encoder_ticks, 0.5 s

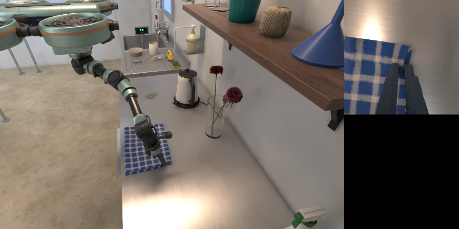R joints 47 93 126 38 78 71 -87, 402 -504 19, 31 5 -95, 3 -100 -4, 9. Torso joints 617. Camera 310 -1120 784, 17 77 -61, 98 -22 -1
2586,3102,3486,2481,2935,2857,1057,9,617

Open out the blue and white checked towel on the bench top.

2571,3107,3488,2510,2935,2854,1049,5,617
